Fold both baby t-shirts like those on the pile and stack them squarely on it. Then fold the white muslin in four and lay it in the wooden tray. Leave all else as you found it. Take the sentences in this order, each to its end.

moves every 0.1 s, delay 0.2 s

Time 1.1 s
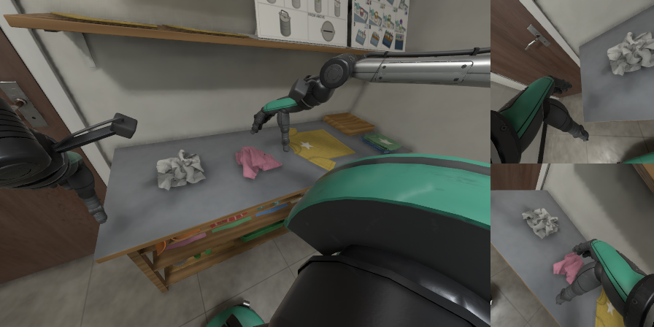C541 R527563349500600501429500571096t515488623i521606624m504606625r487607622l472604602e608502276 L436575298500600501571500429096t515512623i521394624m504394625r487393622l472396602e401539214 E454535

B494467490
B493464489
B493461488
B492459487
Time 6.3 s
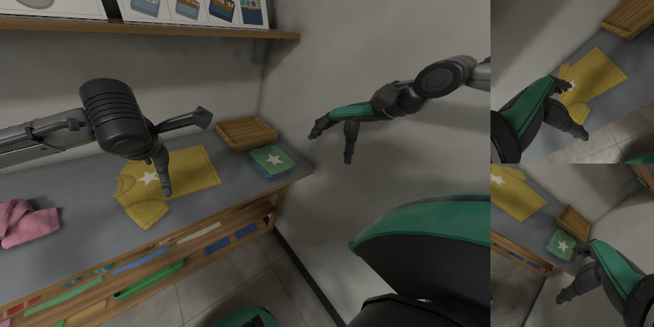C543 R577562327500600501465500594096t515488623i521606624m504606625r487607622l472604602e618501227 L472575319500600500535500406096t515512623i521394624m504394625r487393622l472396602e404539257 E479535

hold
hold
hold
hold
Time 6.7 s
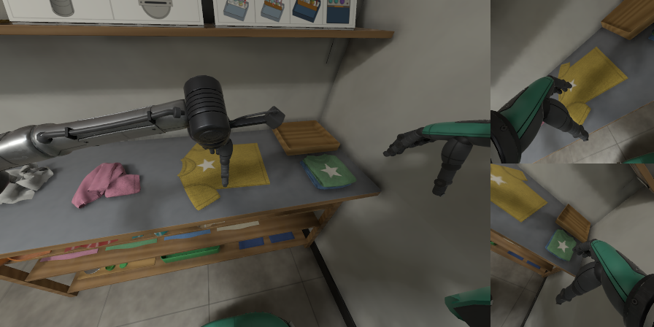C543 R596562309501600500485500599096t515488623i521606624m504606625r487607622l472604602e616501204 L492575323500600500515500401096t515512623i521394624m504394625r487393622l472396602e413538277 E491534

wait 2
R494502504t500505501i500495501m500495500r500495500l500497502e505504505 L497501502t500495501i500505501m500505500r500505500l500503502
R488504508t500510501i500490501m500489500r500490500l500492504e510507512 L493502504t500490501i500510501m500511500r500511500l500508504
R482506513t500511501i500488501m500488500r500488500l500491504e509503519 L489504507t500489501i500512501m500512500r500512500l500509505
R477508517t500513500i500488500m500488500r500488500l501492504e507497526 L486505509t500487500i500512500m500512500r500512500l501508504
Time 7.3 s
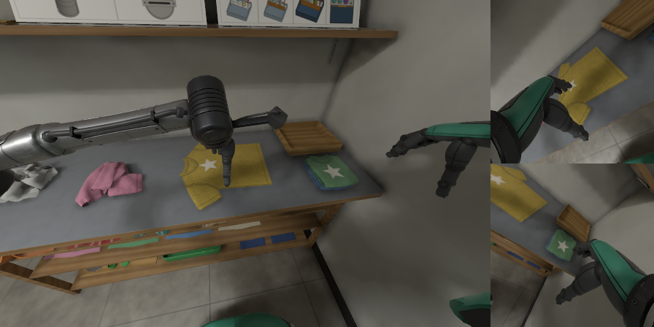C543 R595563310500600501486499599096t515490624i521603625m504604625r488604622l472603603e618502206 L492575324500600500514500401096t515510624i521397625m504396625r488396622l472397603e412539277 E491534

R471512521t500512500i500489500m500488500r500488500l501494503 L482507511t500488500i500511500m500512500r500512500l501506503
R466513524500501500500t500512500i500489500m500488500r500488500l500491503 L479507513t500488500i500511500m500512500r500512500l501509502
R465514524t500510500i500495500m500497500r500493500l500491502 L479508513500501500500t500490500i500505500m500504500r500507500l500508502
R467514524t500502500i500499500m500499500r500499500l500498501 L480508512t500498500i500501500m500501500r500501500l500503501
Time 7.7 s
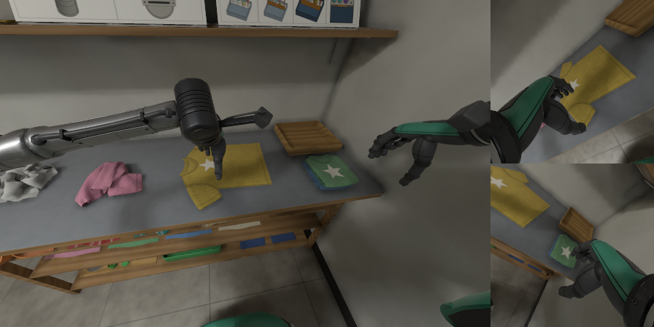C543 R584567318501600500486500599067t515506624i521587626m504588625r488588622l473593608e621501220 L485577328500600500514500401067t515494624i521413625m504412625r488412622l473407608e407540274 E491534

R468514523t500503500i500498500m500499500r500499500l500499499 L481509512t500497500i500502500m500501500r500501500l500503500
R469514522t501515498i500491499m500493499l499501498 L482510512t501485498i500509499m500506499
R471514521t500501500i500498500m500498500l499504499e501517542 L483510511t499500500i500502500m500502500l500501500
R473514520t500497500m500499500l499501499e492502539 L483509510t500503500m500501500l499500500
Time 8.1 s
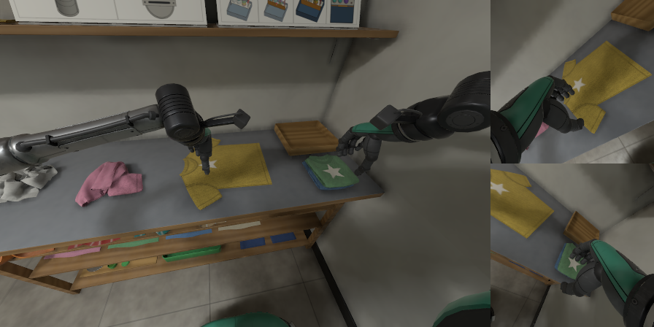C543 R570573329501600500486500599057t515512624i521583626m504584625r488584622l473584611e624508241 L477581334500600500513500401057t515488624i521417626m504416625r488416622l473414609e402542270 E491534

R474514519501501500500l500501499 L483509510
R473514519l500497500 L484510510l500501500
R473515518 L485511510t500501500
R475515517 L486511509
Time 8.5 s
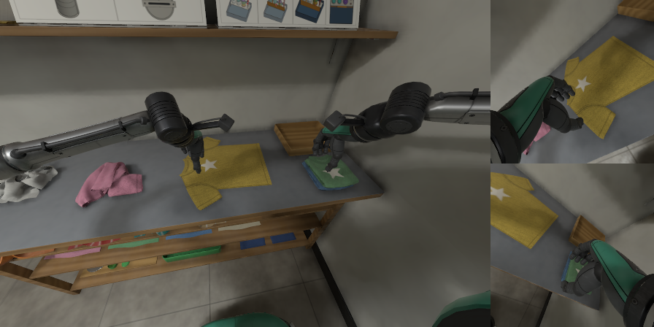C543 R558580338501600500488500599054t515513624i521581626m504582625r488583622l472585610e618506257 L470586338500600500513500401054t515488624i521419625m504418625r488417622l472415609e399544267 E491534

R477515517500500501500 L487511509500501500500
R477515516 L488511508
R478516514 L488511508
R479515514e480504524 L489512508
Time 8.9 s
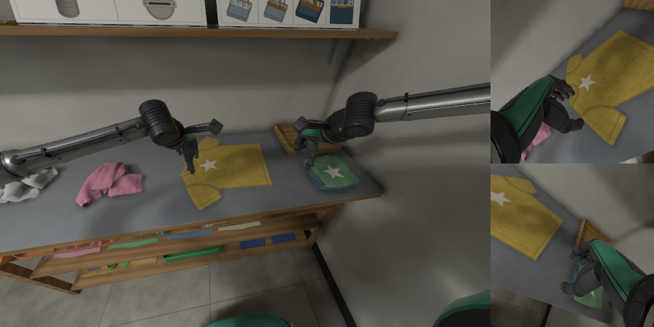C543 R547586345500600500488500599055t515512624i521582626m504582625r488583622l472584610e607501271 L464591343500600500512500401055t515488624i521418626m504418625r488417622l472415609e398546265 E491534

R481515513e486512522 L490512507e498501498
R483515512e490517520 L491512507
R484515511e490518519 L492511507
R485516511e488514517 L492513505
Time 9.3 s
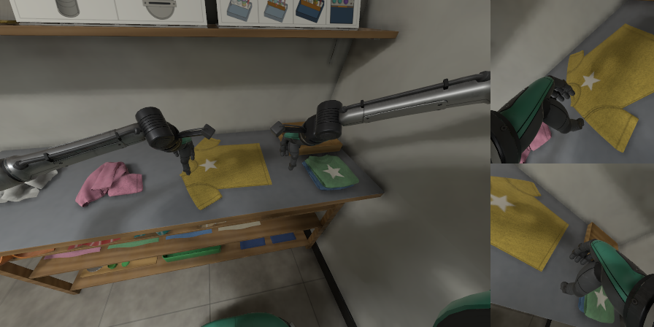C543 R538593351500600500487500599055t515512624i521582626m504582625r488583622l472584610e600505280 L459596346500600500512500401055t515488624i521418626m504418625r488417622l472415609e397547264 E491534

R486516510 L493512505
R487515509 L493513505
R488515508 L494513505
R490516507 L495514505500500501500
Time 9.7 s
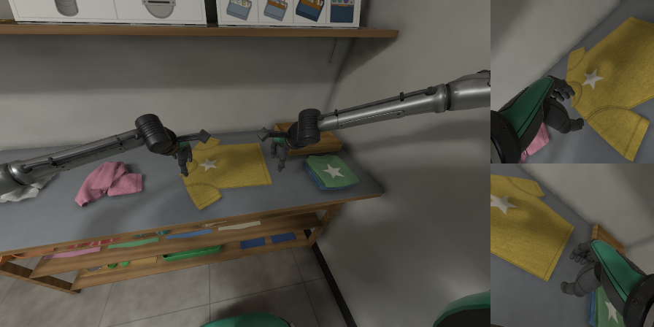C543 R532600356500600500487500599055t515512624i521582626m504582625r488583622l472584610e594510287 L456601348500600500512500401055t515488624i521418626m504418625r488417622l472415609e397549264 E491534

R490516507e491514511 L496515505
R491516506e495519510 L496515504
R493515505e495515508 L497514503
R495512503e495510506 L498511502
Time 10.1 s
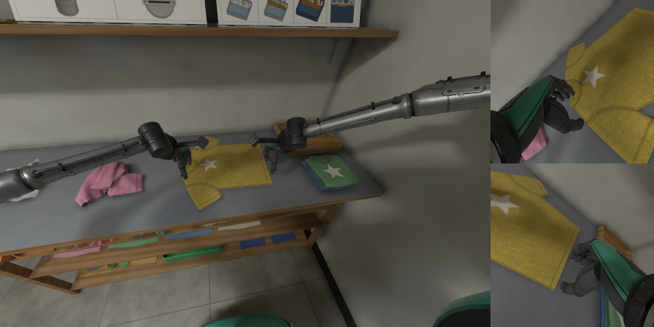C543 R527607359500600500487500599055t515512624i521582626m504582625r488583622l472584610e590516292 L454608351500600500512500401055t515488624i521418626m504418625r488417622l472415609e397552264 E491534

R496508503 L499508501
R498507501 L499506500
hold
R500501500 L500501500
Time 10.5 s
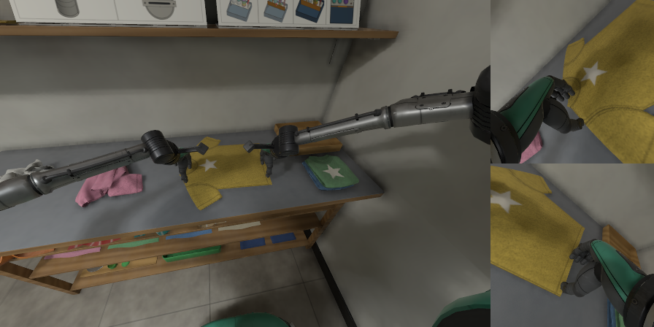C543 R525612361500600500487500599055t515512624i521582626m504582625r488583622l472584610e588519294 L453612352500600500512500401055t515488624i521418626m504418625r488417622l472415609e398553264 E491534

hold
L500499500
hold
hold
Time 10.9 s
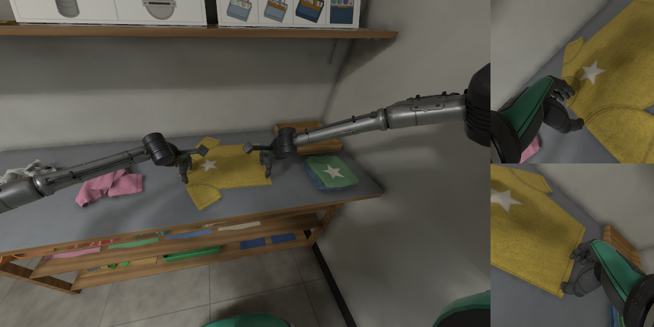C543 R525613361500600500487500599055t515512624i521582626m504582625r488583622l472584610e587519294 L453613352500600500512500401055t515488624i521418626m504418625r488417622l472415609e398554264 E491534

hold
L499499500
hold
hold
hold
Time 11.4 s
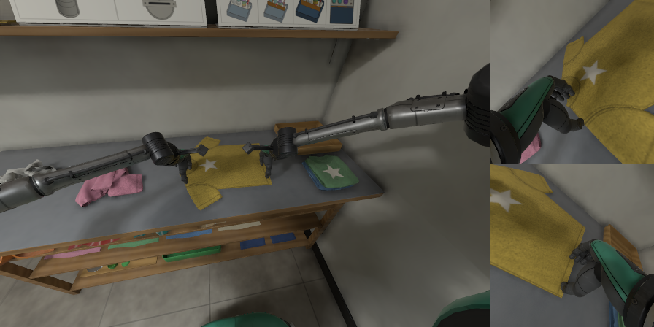C543 R525613361500600500487500599055t515512624i521582626m504582625r488583622l472584610e588519294 L452613352500600500512500401055t515488624i521418626m504418625r488417622l472415609e398553264 E491534

R499503500 L502503500
R498507500 L504507500
R497509501 L504510500
R498509501 L504509500
hold
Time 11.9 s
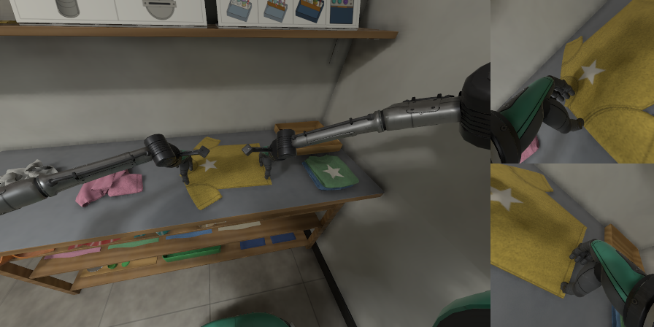C543 R524615361500600500487500599055t515512624i521582626m504582625r488583622l472584610e586521295 L454615352500600500513500401055t515488624i521418626m504418625r488417622l472415609e399555264 E491534

R499501500 L501501499
hold
L500500500
hold
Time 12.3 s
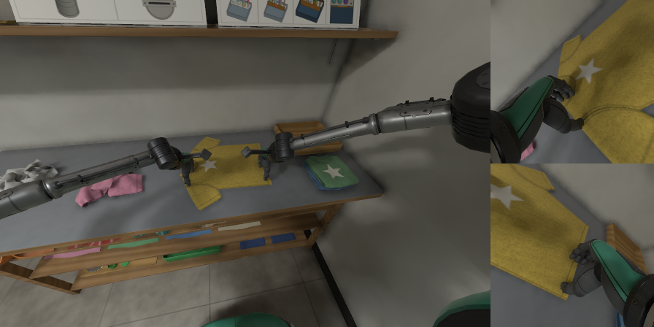C543 R524617361500600500487500599055t515512624i521582626m504582625r488583622l472584610e586521296 L454617352500600500512500401055t515488624i521418626m504418625r488417622l472415609e399555265 E491534

R500501500 L501501500
R501503500 L501502500
R500503499 L500503500
R500503499 L500503500
R500503500 L500503499
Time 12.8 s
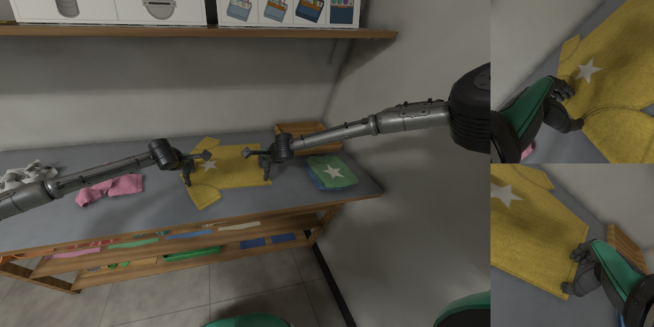C543 R524618361500600500487500599055t515512624i521582626m504582625r488583622l472584610e586522296 L454618352500600500512500401055t515488624i521418626m504418625r488417622l472415609e400556265 E491534

R500504500 L500503499
R500504500 L499503500
R500504499499500499500 L499504500
Ri500501500
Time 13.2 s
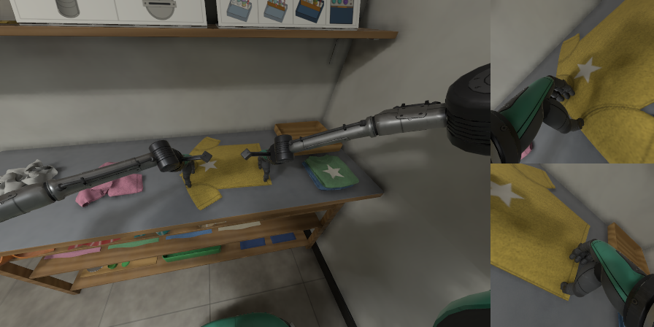C543 R524619362500600501487499599055t515512624i521581625m504582625r488583622l472584610e585523297 L454619352500600500512500401055t515488624i521418625m504418625r488417622l472415609e400556265 E491534

hold
hold
R500499500
R501496499m500500501
R501490498
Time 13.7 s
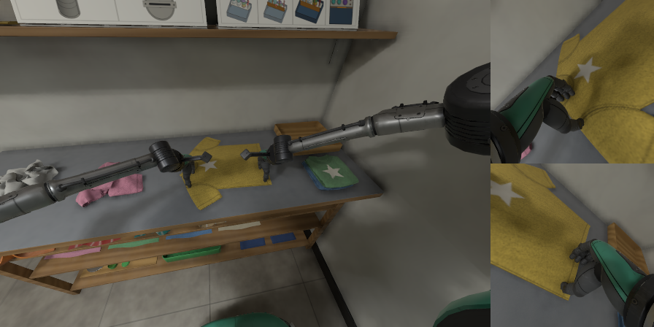C543 R523619362501600500487500599055t515512624i521582625m504582625r488583622l472584610e585522297 L454619353500600501512501401055t515488624i521418625m504418625r488417622l472415609e400557265 E491534

R502483497499500501500
R503475495 Li500499500m500499501
R504470491m500500499 Lt499500500
R506466487
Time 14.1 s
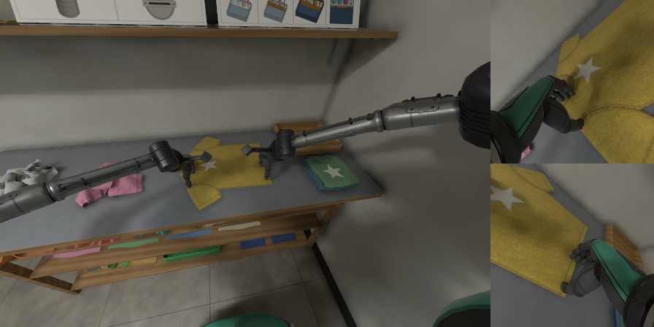C543 R524612360500600499487501599055t515512624i521582625m504582626r488583622l472584610e588518294 L454619352500600501512501401055t515489624i521419625m504419625r488417622l472415609e400556265 E491534

R508464482
R510463477
R511462473
R510465473 Li500498500
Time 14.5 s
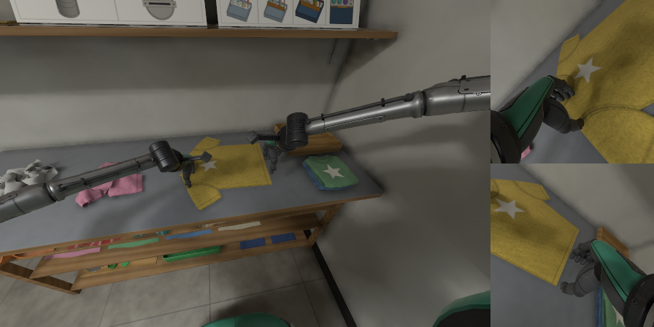C543 R528596352499600500488500599055t515512624i521582625m504582625r488583622l472584610e596510286 L454619352500600501512501401055t515489624i521419625m504419625r488417622l472415609e400556265 E491534

R509470476 Lm500498501
R508477481
R506484486 Lt499499501
R503491493
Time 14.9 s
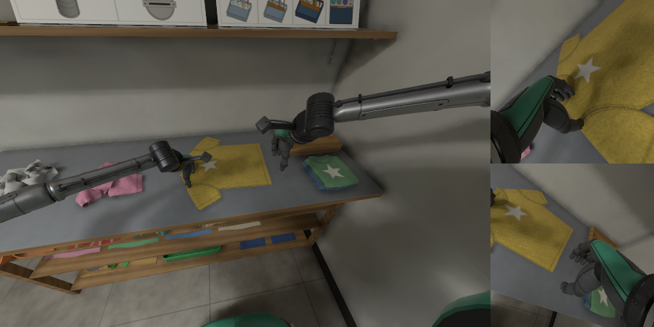C543 R532583342499600500488500599055t515512624i521582625m504582625r488583622l472584610e605506276 L454619353500600501512501401055t515488624i521418625m504418625r488417622l472415609e400557265 E491534

hold
Lt499500500m499498500
hold
hold
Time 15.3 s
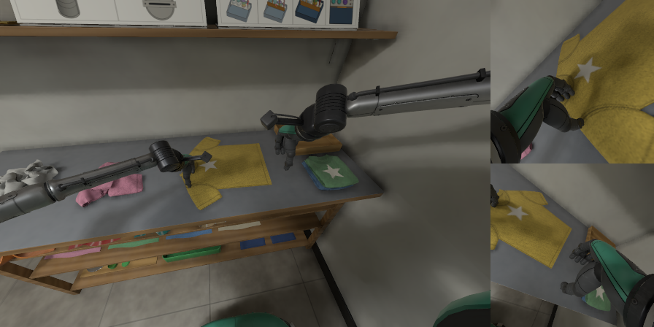C543 R533581340500600499488501599055t515512624i521582625m504582625r488583622l472584610e607506274 L454619352500600501512501401055t515488625i521417625m504418626r488417622l472415609e400556265 E491534

hold
Lt500500499i501500500
R503499502
R508498503501502499500
R515496505502503499500 Lm500498501
R520495507502504499500e508500490
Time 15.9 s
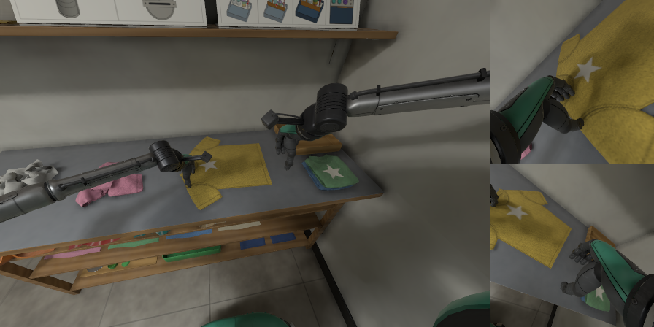C543 R535580340500600500489500599055t515512624i521582625m504582625r488583622l472584610e608506274 L454619352500600501512501401055t515488624i521418625m504418625r488417622l472415609e400556265 E491534

R526493509502505499500e509498487 Lm501498501
R531492509502506499500e511498484
R535491509502507499500e513500482
R538492508502508499500e514503481 Li499500500
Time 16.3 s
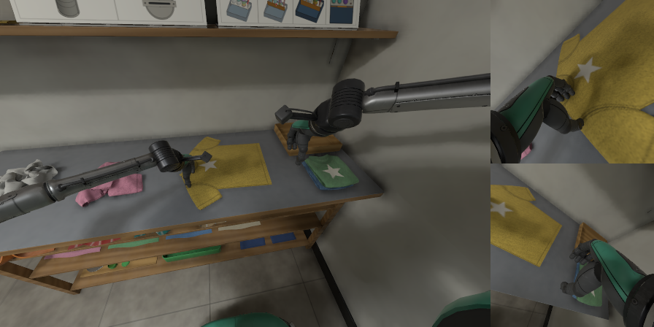C543 R546578344501600503496497600055t515512624i521582625m504582625r488583622l472584610e612506268 L454619352500600501512501401055t515488624i522418625m504418625r488417622l472415609e400557265 E491534

R541493507502508500500e515505479
R542494505502508501500e516507476 Lm500498501
R541496502501508501500e516511477
R539499500500507502500e515515478 Lt499500501
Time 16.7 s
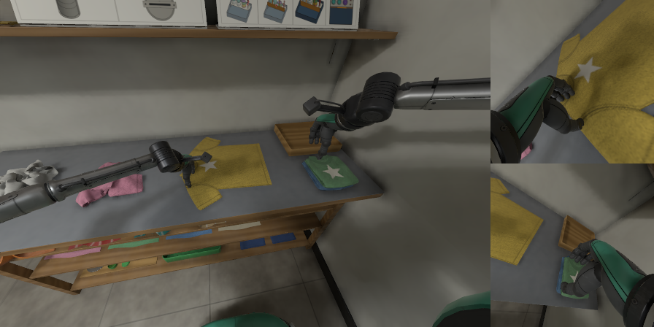C543 R563574347501600506508494600055t515512624i521582625m504582625r488583622l472584610e619508259 L454619353500600501512501401055t515488624i521418625m504418625r488417622l472415609e400557265 E491534

R535502500500506503500e514517480 Li500501501m500498501
R530506498500506504500e513521482
R523509497500504505500e512524484
R515513497499502506500e510528488
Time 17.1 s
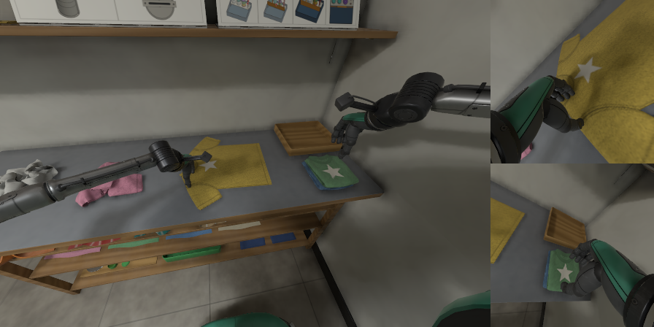C543 R579575346497600506518494598055t515512624i521582625m504582625r488583622l472584610e625517250 L454619352500600501512501401055t515488625i521418626m504418626r488417622l472415609e400556265 E491534

R507515499498501507500e508531493
R500518501498501507500e505534499 Lm499498500
R493520504498502507500e503537505 Lt500501499i500500499
R484522505497501507500e499538511
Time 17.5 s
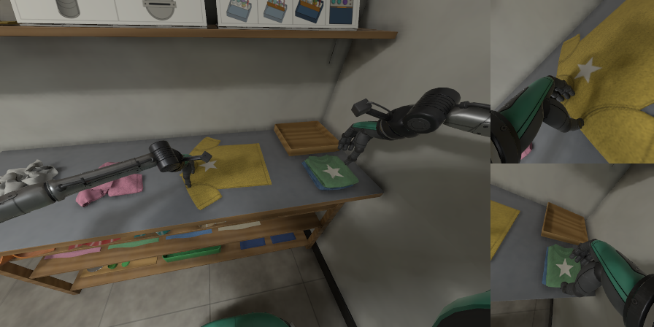C543 R582581345486599505521498598055t515512624i521582625m504582625r488583622l472584610e629529246 L454618352500600501512501401055t515488625i521418626m504418626r488417622l472415609e400556265 E491534

R474519507496499506500e494538519 Lm500498500
R466517508496497504500e490533525
R459512509498495502500e487527528
R456509509499494501500e485521529
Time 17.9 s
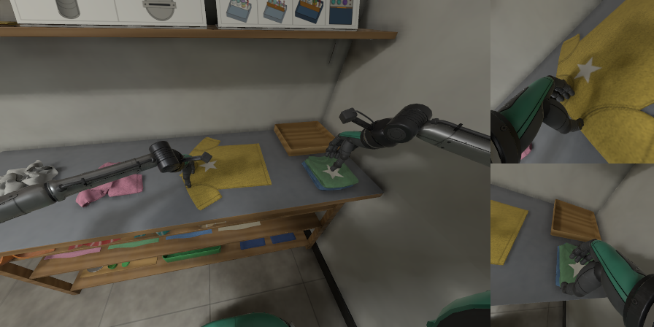C543 R572590348477597499519506598055t515512624i521582625m504582625r488583622l472584610e627546254 L454619353500600501512501401055t515488624i521418625m504418625r488417622l472415609e400557265 E491534

R454506508499492499500e483515531 Li501500500
R454501507499491498500e481509532
R455498506500491496500e480504531
R458496504502492495500e480500529
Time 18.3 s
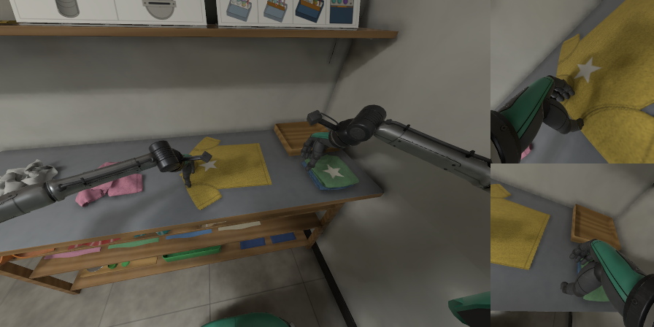C543 R552593351478597495508507599055t515512624i521582625m504582625r488583622l472584610e619552267 L454619352500600501512501401055t515488624i521418625m504418625r488417622l472415609e400556265 E491534

R462495503502492494500e481496526 Lm500497501
R466494503502492494500e481494524 Lt500500501
R471493503503493493500e482492521
R475494501503494493500e484491518 Li500501501
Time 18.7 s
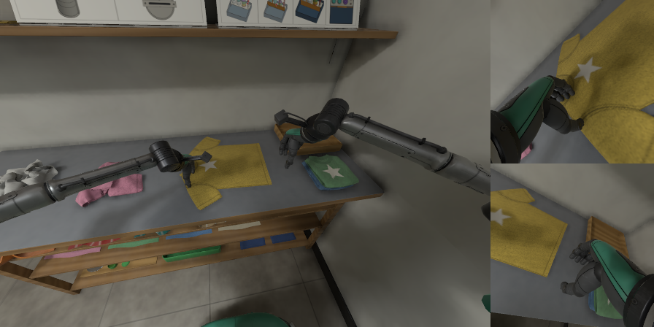C543 R536591353488599495497505600055t515512624i521582625m504582625r488583622l472584610e611551279 L454619352500600501512501401056t515488624i521418625m504418625r488417622l472415609e400557265 E491534

R480493501503496494500e487491515
R484494501503496495500e489492512
R488496501502497496500e492494508
R492497502501498498500e493495506
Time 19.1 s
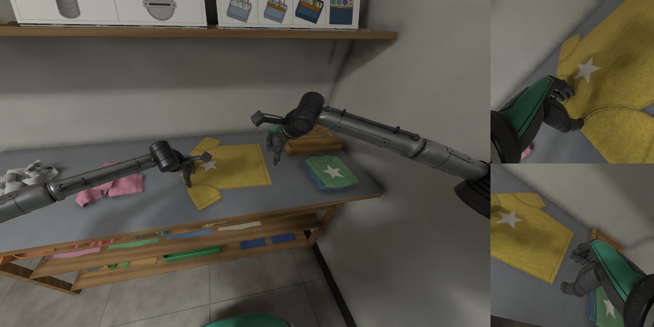C543 R527588353497600499489501599055t515512624i521582625m504582625r488583622l472584610e605547286 L454618352500600501512501401055t515488625i521418626m504418625r488417622l472415609e400556265 E491534

R496499501501499499500 L500504499m500498501
Lt500501499
Li500500499
hold
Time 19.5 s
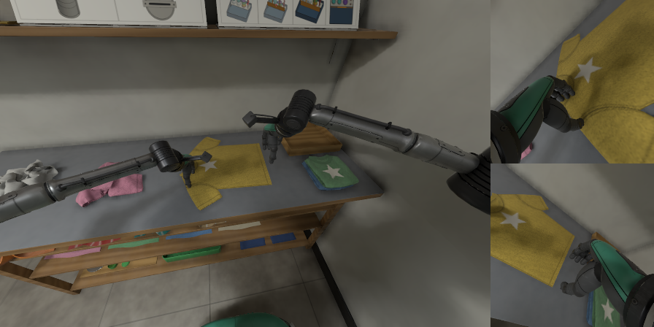C543 R525588354500600500487500599055t515512624i521582625m504582625r488583622l472584610e603546287 L454619353500600501512501401055t515488625i521418626m504418626r488417622l472415609e400556265 E491534

Lm500499500
hold
R499505503
R499511505
R498517507
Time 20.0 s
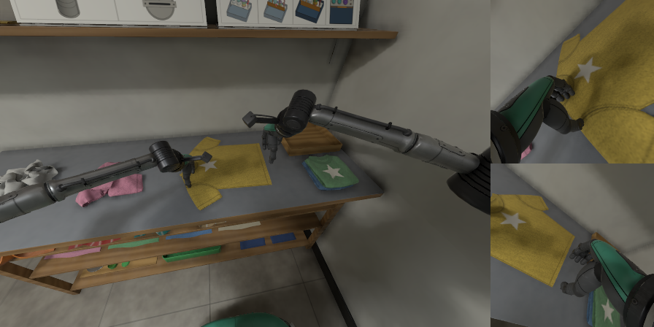C543 R525588354500600500488500599055t515512624i521582625m504582625r488583622l472584610e603547287 L454619352500600501512501401056t515489624i521418625m504418625r488417622l472415609e400557265 E491534

R499522509501500500500 Lt500500501
R498527511
R498530511 Li499500501
R498530509501500500500
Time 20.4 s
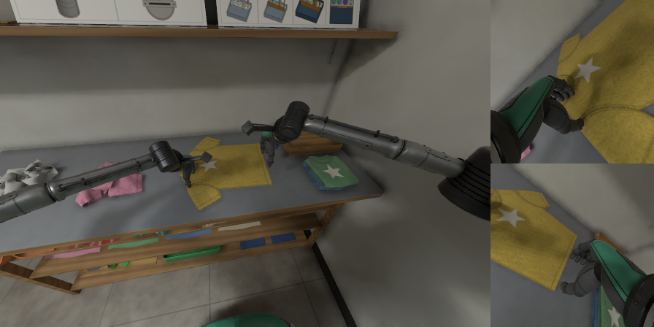C543 R524597358500600501487499599055t515512624i521582625m504582625r488583622l472584610e601550288 L454619352500600501512501401055t515488625i521418625m504418625r488417622l472415609e400557265 E491534

R499528507e496507501
R499525505
R499522504
R499519502 Lt501501500
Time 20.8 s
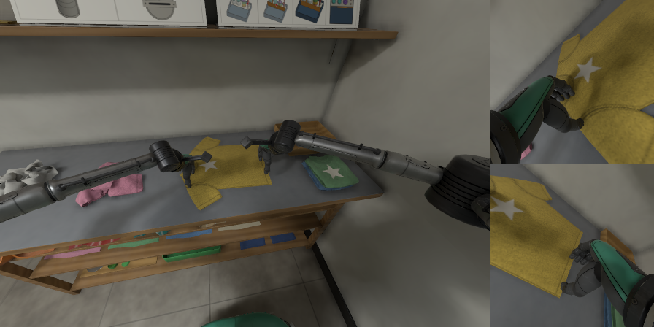C543 R524610361500600502487498599055t515512624i521582625m504582625r488583622l472584610e598554289 L454619352500600501512501401055t515488625i520418626m504418625r488417622l472415609e400556265 E491534

R500515501 Lm500500501
R500510501 Li501500500
R499507500 Lt501501499
Li501500499
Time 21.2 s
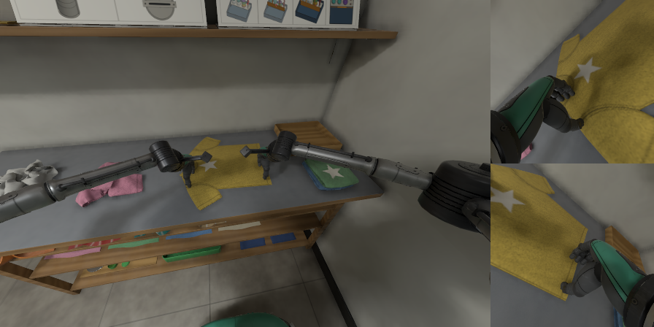C543 R524616362500600502487498599055t515512624i521582625m504582625r488583622l472584610e597557289 L454619352500600501512501401055t515488625i521418626m504418626r488417622l472415609e400556265 E491534

R500501500 Lm501500500
Lt501500500
Lt500499500i500499500
hold
R500501501
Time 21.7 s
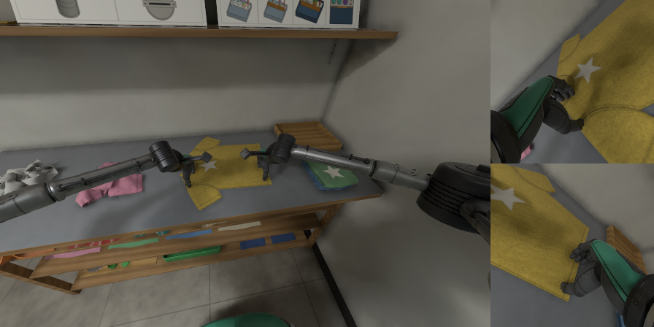C543 R524617361500600502487498599055t515512624i521582625m504582625r488583622l472584610e597557289 L454619352500600501512501401056t515489624i521418625m504418625r488417622l472415609e400557265 E491534

R500503501
R500504500 L500504499t500500501
R500504500 Lm499500500
R500504500
R500504500
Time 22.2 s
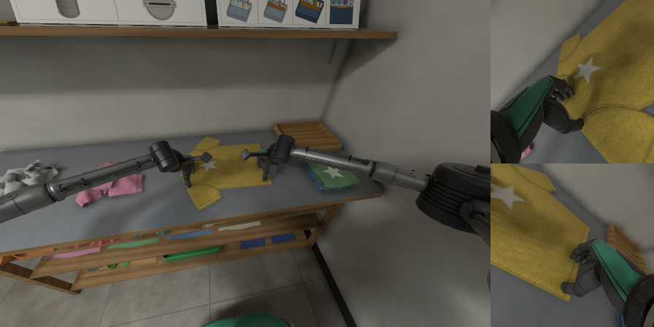C543 R524619362500600502487498599055t515512624i521582625m504582625r488583622l472584610e597558289 L454619352500600501512501401056t515488624i521418625m504418625r488417622l472415609e400557265 E491534

R500504500
R500504500 Li499500501
R500504500
hold
Rm500500501
Lm501501501
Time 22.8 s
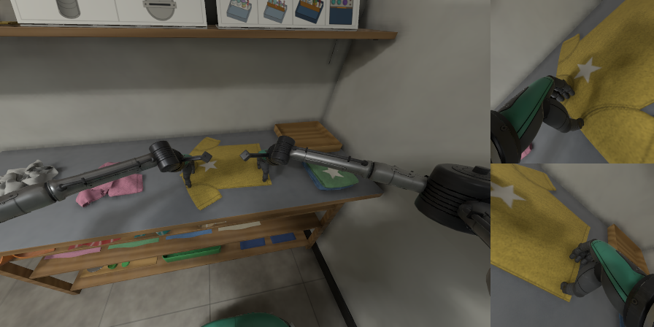C543 R524619362500600502487498599055t515512624i521582625m504582625r488583622l472584610e597558289 L454619353500600501512501401055t515488625i520418626m504417625r488417622l472415609e400557265 E491534

Rt500503501i500497500m500498501r500497500l501499500 Lt500498500i500502500m501503501r500503500l500502500
Rt500505500i500495500m500495500r500495500l501497500 Lt500496500i501504500m500505500r500505500l500504500
Rm500495500r500495500 Lm500506500r500505500l500504500
Ri500495500m500494500r500495500l500497500 Lt500496500i500505500r500505500l500504500
Rt500505500i500495500m500494500r500495500l500497500 Lt500496500m500506500r500505500l500504500
Rt500505500i500495500m500494500r500495500 Li500506500m500506500r500505500l500504500
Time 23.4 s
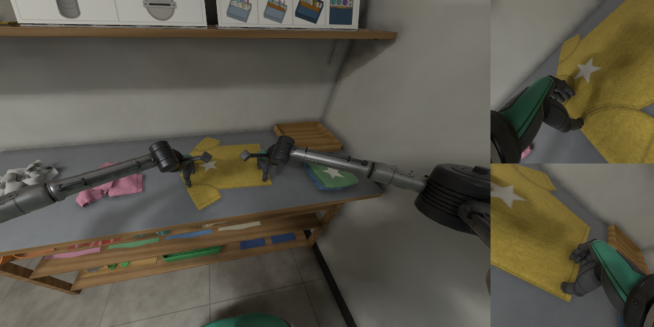C543 R523619362500600502487498599051t515512624i521578625m504579626r488578622l473582610e597558289 L454619353500600501512501401052t515487625i521420626m504421626r488422622l472419609e400557265 E491534

Rt500501500i500495500m500494500r500495500l500497500 Lt500495500i500506500m500506500r500505500l500504500
Ri500495500m500494500r500495500 Li500506499m500506499r500505500l500504500
Ri500494500m500494500r500495500l500497500 Lt500494499i500507499m500506499r500505500l500504500
Ri500494500m500494500r500495500l500497500 Lt500494499i500507499m500506499r500505500l500505500
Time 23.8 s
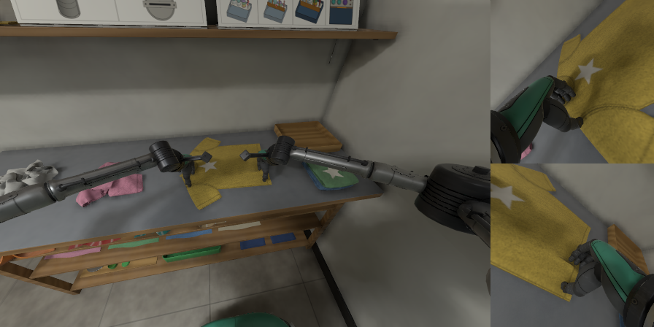C543 R523619362500600502487498599046t515512624i521572626m504573626r488572622l473578610e597558289 L454619353500600501512501401045t515484625i521424626m504426626r488428622l472424609e400557265 E491534

Ri500494500m500494500r500495500 Li500505500m500505500r500505500l500505500
Ri500494500m500494500r500495500l500497500 Lt500495500i500505500m500504500r500505500l500505500
Ri500494500m500494500r500495500l500497500 Lt500495500i500505500m500504500r500505500l500505500
Ri500493499m500494499r500495500l500497500 Li500506500m500505500r500505500l500505500
